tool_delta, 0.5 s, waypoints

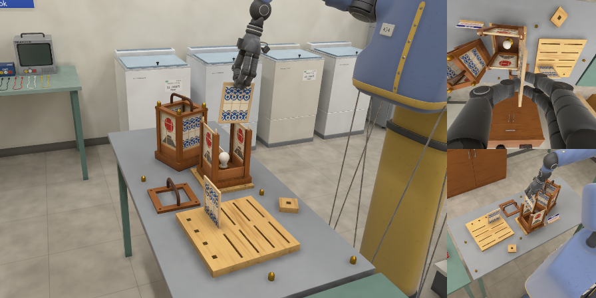R 71 379 1407, -24 96 -16, 41 -5 -91, 0, tips 0 -11 176, 15 12 178, -15 11 178. Base. Camera 1620, 2 42 91, 100 -4 0

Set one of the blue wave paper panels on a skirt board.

R502501510500500500499t500518491i500485493m500484493 B500500500
